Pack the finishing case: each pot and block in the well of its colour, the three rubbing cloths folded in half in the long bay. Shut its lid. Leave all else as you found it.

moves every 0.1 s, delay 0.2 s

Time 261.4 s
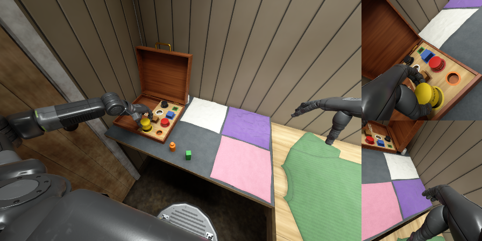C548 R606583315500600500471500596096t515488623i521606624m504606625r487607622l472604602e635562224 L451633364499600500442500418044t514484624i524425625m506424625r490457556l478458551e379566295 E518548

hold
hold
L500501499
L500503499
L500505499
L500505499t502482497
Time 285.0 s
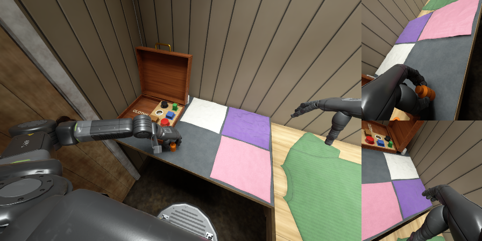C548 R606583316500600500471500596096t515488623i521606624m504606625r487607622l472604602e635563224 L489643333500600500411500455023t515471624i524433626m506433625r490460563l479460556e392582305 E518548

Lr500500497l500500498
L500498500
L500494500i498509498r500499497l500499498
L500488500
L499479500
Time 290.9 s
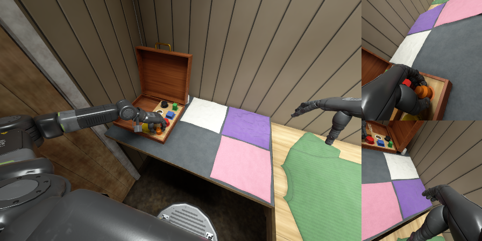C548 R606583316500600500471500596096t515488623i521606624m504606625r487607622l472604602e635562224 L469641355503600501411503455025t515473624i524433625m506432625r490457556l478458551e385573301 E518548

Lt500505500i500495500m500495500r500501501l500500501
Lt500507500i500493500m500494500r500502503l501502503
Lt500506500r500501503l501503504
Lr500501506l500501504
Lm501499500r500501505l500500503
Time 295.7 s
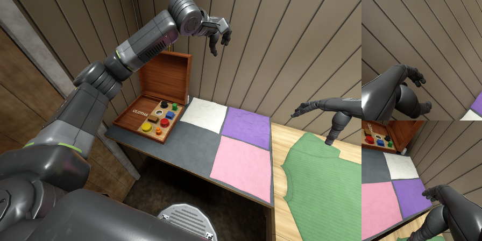C548 R606583315500600500471500596096t515488623i521606624m504606625r487607622l472604602e635562223 L538548387535587535438549439041t515481624i524424625m507425625r490459566l479461559e439554334 E518548

hold
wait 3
L497499498
hold
L497499499
hold
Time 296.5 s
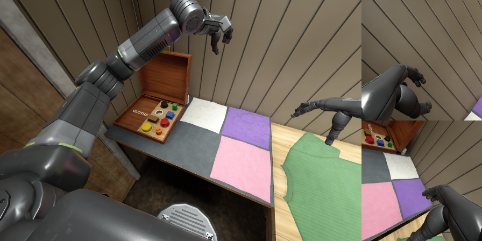C548 R606583315500600500471500596096t515488623i521606624m504606625r487607622l472604602e635562223 L539547388535587536438550439041t515481624i524424625m507425625r490459566l479461559e440553334 E518548

hold
hold
B502500503
B509502515
B520504531
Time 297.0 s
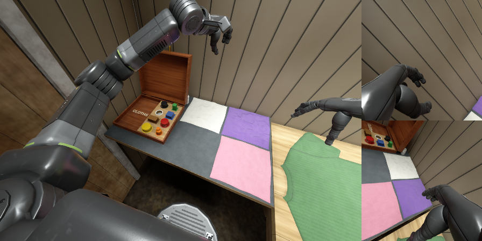C548 R606583315500600500471500596096t515488623i521606624m504606625r487607622l472604602e635562223 L539547388535587536438550439041t515481624i524424625m507425625r490459566l479461559e440553334 E518548

B530507548
B537509559
B541511566
B542510566
B539509562
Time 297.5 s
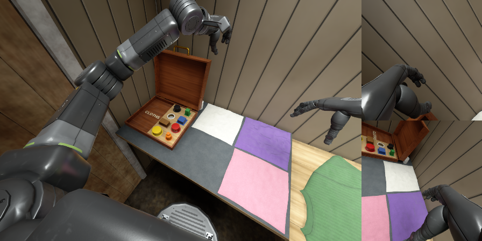C548 R605583316500600500471500596096t515488623i521606624m504606625r487607622l472604602e634563219 L538547388535587536438550439041t515481624i524424625m507425625r490459566l479461559e442553334 E518548

B533508553
B524506540
B514504524
hold
hold
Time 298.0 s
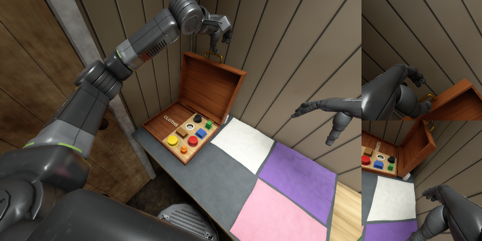C549 R606583314500600500471500596096t515488623i521606624m504606625r487607622l472604602e634562219 L538547387535587535438550439041t515481624i524424625m507425625r490459566l479461559e440553332 E518548

hold
hold
hold
hold
hold
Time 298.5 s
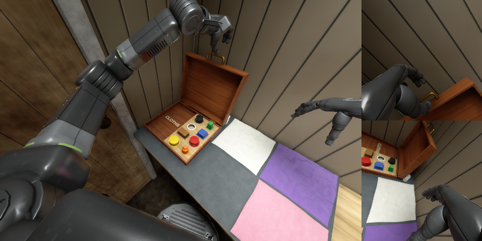C548 R606583316500600500471500596096t515488623i521606624m504606625r487607622l472604602e635562224 L539547388535587536438550439041t515481624i524424625m507425625r490459566l479461559e440553335 E518548

hold
hold
hold
hold
hold
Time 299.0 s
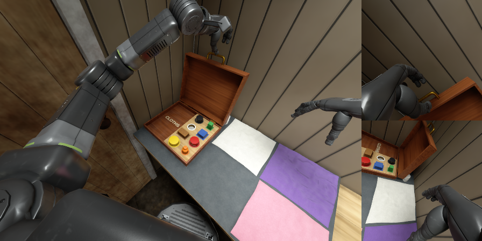C548 R606583315500600500471500596096t515488623i521606624m504606625r487607622l472604602e635562223 L539547388535587536438550439041t515481624i524424625m507425625r490459566l479461559e440553334 E518548

Ri501500500m501500500r500484501l500495502
Ri502500500r500456492l502471507
Ri502500500m502500500r502438465l506442491
Rr503454448l507443463
Rl505469455
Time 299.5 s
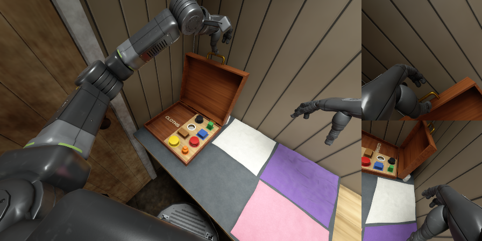C548 R606583315500600500471500596096t515488623i523605624m505606625r487573618l473584609e635562223 L539547388535587536438550439041t515481624i524424625m507425625r490459566l479461559e440553334 E518548

Rl501494468
Rl500500490
Rt500501500i500495501m500498500r500500496l500500495 Lt500498500i500502500m500501500
R497501502500499500500t500507501i500490501m500493500 L498499501t500495500i500505500m500504500
R496503505500498500500t500511501i501486501m500488500 L498500503
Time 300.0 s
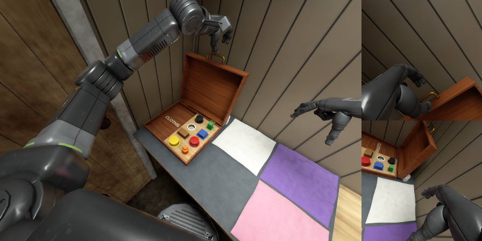C548 R606583315500600500471500596096t515488623i523605624m506606625r490540570l479538562e635562223 L539547388535587536438550439041t515481624i524424625m507425625r490459566l479461559e440553334 E518548

R494508510500497500500t500514501i501488500m500488500 L499501507499500501500t500496500i500504500m500504500
R493511515500496500500t500512500i500489500m500488500 L499501510t500497500i499502500m500501500
R492514518500495500500t500512500i500491500m500488500 L499501511499500501500t500501500
R491514518500494500500t500506500i500495500m500490500 L498501512499499501500t500498500i500502500m500501500
R490514517500494499500t500506500i500497500m500495500 L498501512499499501500t500492498i500504499m500504499r500500498l500500499
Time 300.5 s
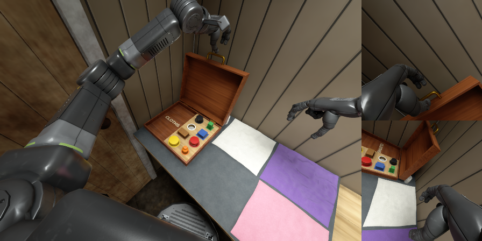C548 R604588321500600500466500594068t515505624i524586626m506589625r490540567l478539559e634565228 L539548391534588535438548438030t515476624i524430625m507429625r490459566l479461559e441553334 E518548

R490514517501495499500t500503500m500499500r500501499 L498501511499500501500t500499500i501500500m500499500r500501501l500500501
R491514518501495500500t500509500i500495500m500497500r500501498l501500499 L499501511498500501500t500502500i500499500m500500501
R491514518500494500500t500499500i500499500m500499500r500500499l501500500 L499502512r500500501
R491514518500494500500t500499500 L499503512499499501500
R491514518501494500500i500502500r500500501l500500501 L499505511499499501500
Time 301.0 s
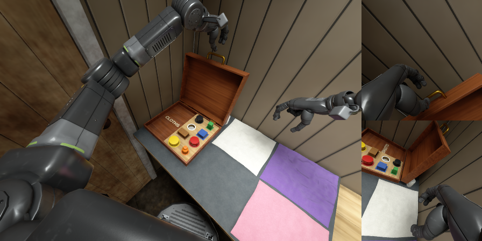C548 R599596331500600500457500590051t515515624i524580626m506581625r490540565l479539559e631570237 L539549398532589532437545436028t515474624i524431625m507430625r490460566l479461560e445552334 E518548

R491513518501495500500 L500505510
R491514518500495500500 L500506509499500501500
R491514518500494499500 L500507508
R491514518500494499500 L501508507
R491513518501495500500 L502510506
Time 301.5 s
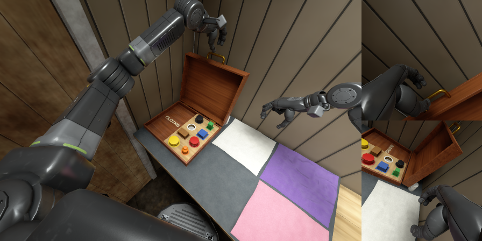C548 R595604341500600500447500585054t515512624i524581626m506581625r490540566l479539560e627574247 L539553404530591530437542435029t515475624i524431625m507431626r490460566l479461560e449551334 E518548

R491514518501495500500 L502510505
R491514517500494500500 L502511503
R491514517500494500500 L502511502
R491513517501495500500 L502510502
R492511516501495499500 L502509502
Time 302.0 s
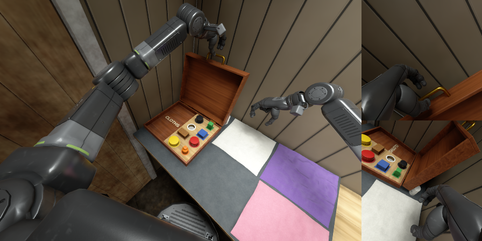C548 R591613351500600500438500579054t515512624i524581626m506581625r490540566l479539560e621578257 L541559407529591530437542435029t515475624i524431625m507431626r490460566l479461560e452554334 E518548

R494508511500496499500 L501507501
R496505506500498500500 L500504501
R497502502
hold
hold
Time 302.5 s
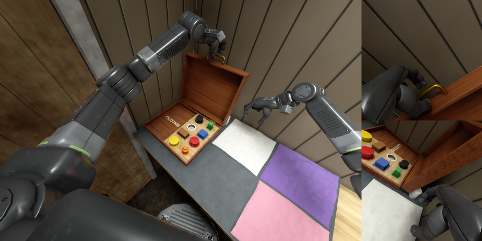C548 R588618357500600500433500574054t515512624i524581626m506581625r490540566l479539560e615579265 L542563408530591530437542435029t515475624i524431625m507431626r490460566l479461560e453556333 E518548

hold
L499499499
hold
hold
R499497499
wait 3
Lt500496500i500504500m500505499
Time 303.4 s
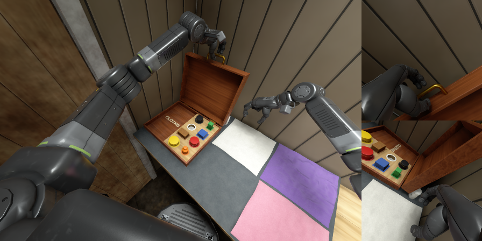C548 R588618357500600500433500575054t515512624i524581626m506581625r490540566l479539560e615579265 L542563408530591530437542435029t515475624i524431625m507431626r490460566l479461560e453556334 E518548

hold
Lt500496500i500504500m500505500
Lt500497500i500504500m500504500
Lt500497500i500504500m500504500
Lt500497500i500504500m500505500
Lt500497500i500504500m500505500
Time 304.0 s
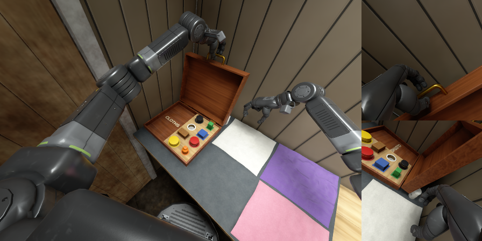C548 R588618357500600500433500575054t515512624i524581626m506581625r490540566l479539560e615579265 L542563408530591530437542435019t515471624i524436625m507437625r490460566l479461560e453556334 E518548

Lt500497500i500504500m500505500
Lt500497500i500505500m500505500
Lt500496500i500505500m500505500
Lt500501500i500505500m499500500
Lt500498500i500501500m499502499
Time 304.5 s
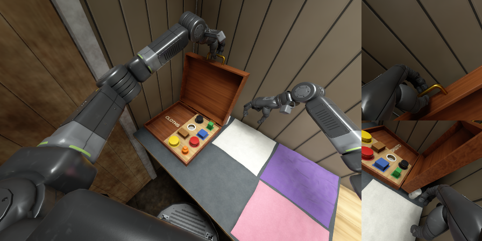C548 R588618357500600500433500575054t515512624i524581626m506581625r490540566l479539560e615579265 L542563408530591530437542435009t515467624i524442625m507443625r490460566l479461560e453556334 E518548

Lt501488496i498505497m499507496r500500498l500500498
Lt502478492i497509496m499511495r500500497
Lt503475490i497512495m499513494r500500497l501500497
Lr500500497
Lr500500497l501499498
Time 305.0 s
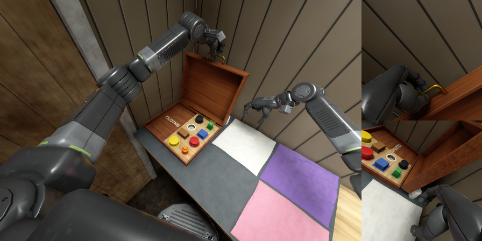C548 R588618357500600500433500575054t515512624i524581626m506581625r490540566l479539560e615579265 L542563408530591530437542435004t515465624i523445625m506445625r490460564l478460558e453556333 E518548

Lt503476490r500500497l501500498
Lr500500497l500500498
hold
Lt502476490r500499497l500500498
L498497499
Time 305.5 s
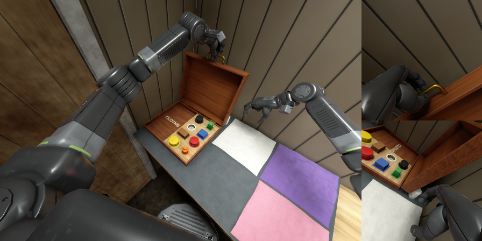C548 R588618357500600500433500575054t515512624i524581626m506581625r490540566l479539560e615579265 L542563408530591530437542435004t515465624i523446625m505446625r490460560l479460555e453556333 E518548

Lm501512493l500499498
hold
Lr500499499l500499498
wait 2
L497497497m497511494r499499499l500499500
L496496495
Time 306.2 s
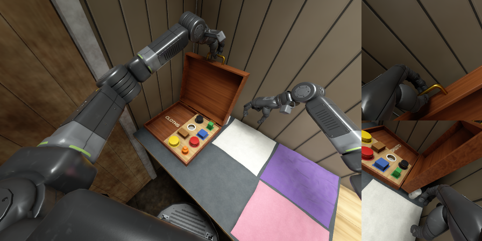C548 R588618357500600500433500575054t515512624i524581626m506581625r490540566l479539560e615579265 L542563408530591530437542435004t515465624i523446625m508446625r490458557l478459551e453556333 E518548

L495496494
L494496494
L494496495
L494496495
L494495495
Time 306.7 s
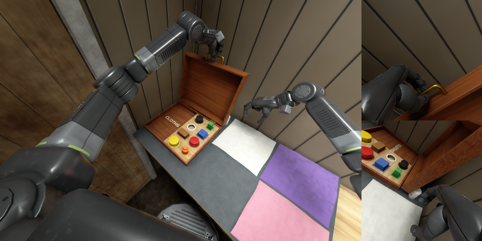C548 R588618357500600500433500575054t515512624i524581626m506581625r490540566l479539560e615579265 L540562406530591531437543435004t515465624i523446625m505446625r490458556l478458551e451557334 E518548

L494495494e493496500
L494495495
L494495495
L494495495
L494495495
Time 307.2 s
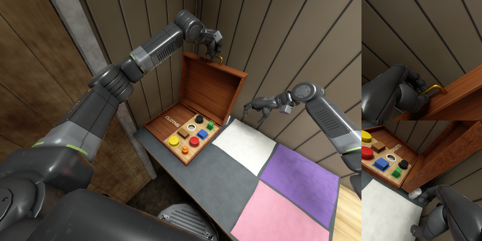C548 R588618357500600500433500575054t515512624i524581626m506581625r490540566l479539560e615579265 L538562404530591530437542435004t515465624i523446625m505446625r490458556l478458551e447556334 E518548

L494495495
L494495494
L494495494
L494495495
L494495495
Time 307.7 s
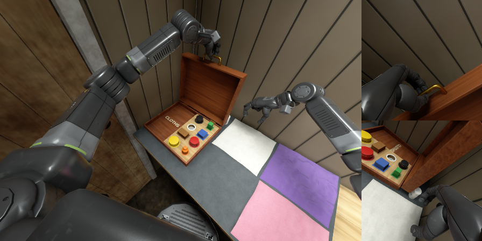C548 R588618357500600500433500575054t515512624i524581626m506581625r490540566l479539560e614579265 L536561402530591530437542435004t515465624i523446625m505446625r490458556l478458551e444557333 E518548

L494495495
L494495494
L494495494
L494495495
L494495495
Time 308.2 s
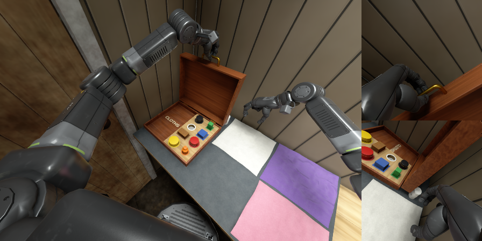C548 R588618357500600500433500575054t515512624i524581626m506581625r490540566l479539560e615579265 L534561400530591530437542435004t515465624i523446625m505446625r490458556l478458551e441557333 E518548

L494495494
L494495494t501475490i499510496r500499500
L494495495
L494496495
L494496494
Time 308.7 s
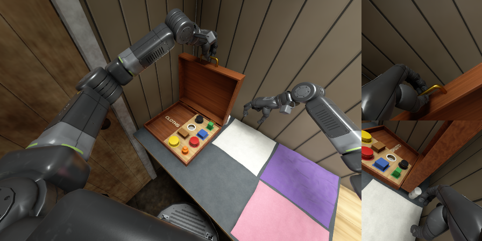C548 R588618357500600500433500575054t515512624i524581626m506581625r490540566l479539560e615579265 L532560397530591530437542435004t515466624i524446625m505446625r490457556l478458551e438558333 E518548

L494496494
L495496494
L495496495
L494496494
L494496494
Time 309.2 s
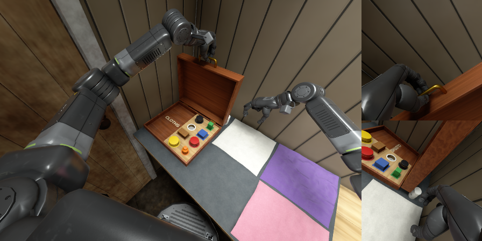C548 R588618357500600500433500575054t515512624i524581626m506581625r490540566l479539560e615579265 L530560395530590531437543435004t515466624i524447625m505447625r490457556l478458551e435558332 E518548

L494496494
L495496494
L494496494t501474489m500510495
L494496495
L494496494
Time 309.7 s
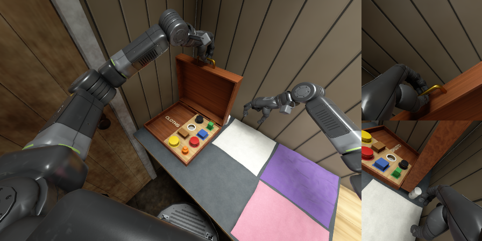C548 R588618357500600500433500575054t515512624i524581626m506581625r490540566l479539560e615579265 L528560393530591531437543435004t515466624i524447625m505447625r490457556l478458551e433559332 E518548

L495496494
L494496494
L494496494
L494496494
L495497494
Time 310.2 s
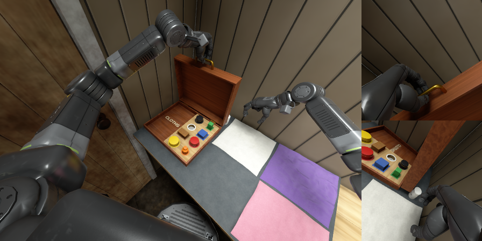C548 R588618357500600500433500575054t515512624i524581626m506581625r490540566l479539560e615579265 L525560391530590531437543435004t515466624i524447625m506447625r490457556l478458551e430559331 E518548

L495497494
L494497494
L494497494m500509496
L495497494
L495497494
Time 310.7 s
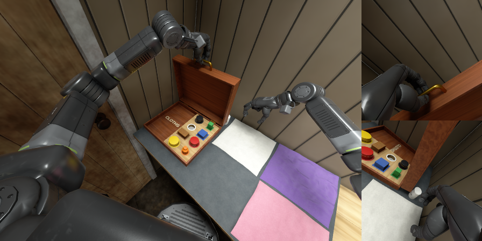C548 R588618357500600500433500575054t515512624i524581626m506581625r490540566l479539560e615579265 L523560388530590531437543435004t515466624i524447625m506447625r490457556l478458551e427560331 E518548

L495497494
L495497494
L495497494
L495497494
hold
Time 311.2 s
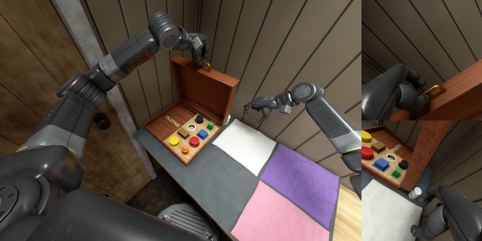C548 R588618357500600500433500575054t515512624i524581626m506581625r490540566l479539560e615579265 L521561386530590531437543435004t515466624i524446625m507446625r490457556l478458551e425560330 E518548

hold
hold
R497500501
R494501505 Lt502474489
R489503510
R486504513
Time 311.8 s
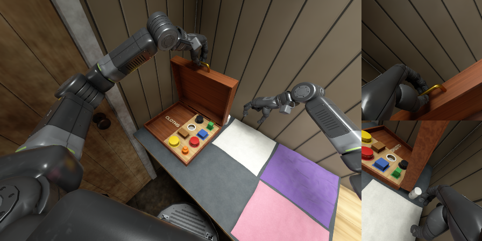C548 R588618357500600500433500575054t515512624i524581626m506581625r490540566l479539560e614580265 L520561386530591530437542435004t514466624i524446625m507446626r490457556l478458551e423561330 E518548

R485505514
R485504515 L499497498
R484505515
R483505515
R484505515
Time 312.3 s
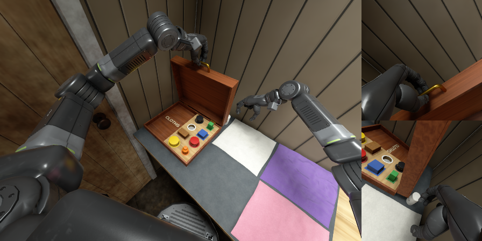C548 R581621365500600500433500575054t515512624i524581626m506581625r490540566l479539560e608580272 L520561385530591530437542435004t515466624i524446625m507446626r490457556l478458551e424561330 E518548

R485504516
R485505515 Lt503474489
R485507514
R487511512
R489514510
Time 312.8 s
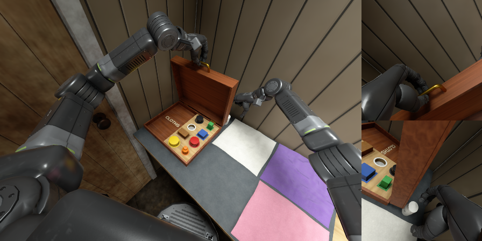C548 R573624374500600500433500574054t515512624i524581626m506581625r490540566l479539560e598579281 L520561385530591530437542435004t515466624i524446625m507446626r490457556l478458551e424561330 E518548

R493518506
R496521502
R499521499
R500518498
R500512498
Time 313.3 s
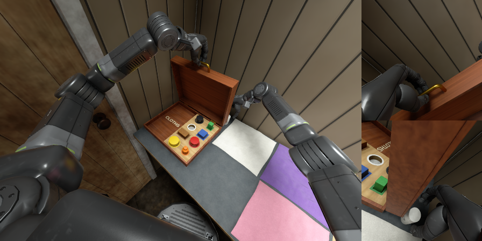C548 R568632379500600500433500574054t515512624i524581626m506581625r490540566l479539560e589581286 L520561385530591530437542435004t515466624i524446625m507446626r490457556l478458551e424561329 E518548

R500507498
hold
hold
hold
Lt504474488i497511495
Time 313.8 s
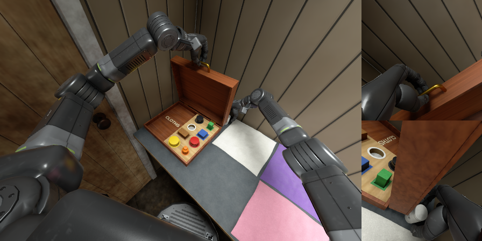C548 R568640379500600500433500575054t515512624i524581626m506581625r490540566l479539560e586583286 L520561385530591530437542435004t515466624i524446625m507446626r490457556l478458551e424561329 E518548

hold
R501498498
R501498497
hold
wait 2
Rt500503500i500497500m500497500
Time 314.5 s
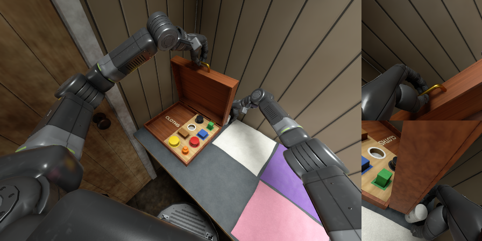C548 R568640379500600500433500575054t515512624i524581626m506581625r490540566l479539560e587583286 L520561385530591530437542435004t515465624i524446625m507446626r490457556l478458551e424561329 E518548

Rt500509500i500492500m500492500
Rt500512500i500488500m500488500 Lt503474489m498511494
Rt500511500i500487500m500488500
Rt500510500i500488500m500488500
Rt500499500i500498500m500499500
Rt501507498i499497498m500499498r500500499l500500499
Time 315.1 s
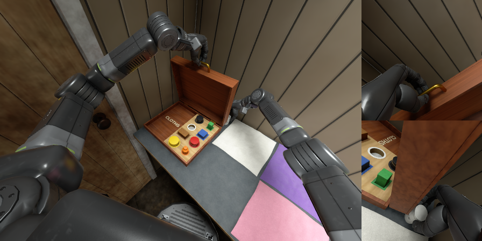C548 R568640379500600500433500575032t515522625i524569626m506569626r490540566l479539560e587583286 L520561385530591530437542435004t515465624i524446625m506446626r490457556l478458551e424561330 E518548

Rt501515496i499495498m500496497r500500497l500500497
Rt502519495i499492498m500493497l501500497
Rt501517496r500500497
Rt502517496i498489498m500491498r500500497l501501497
Rm500491497
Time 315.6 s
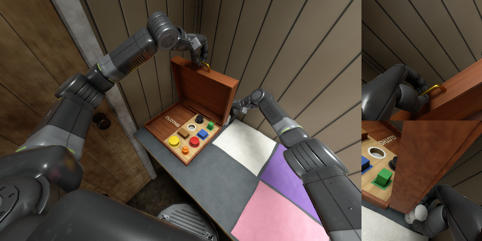C548 R568640379500600500433500575030t515524624i524569626m506569625r490540564l479539557e587583286 L520561385530591530437542435004t515465624i524446625m506446626r490457556l478458551e424561329 E518548

Ri498490497r500500497l500500498
Rr500500497l500500498
R501493498
R502487498r500501497l500501498e505493501
R505481495e513492497
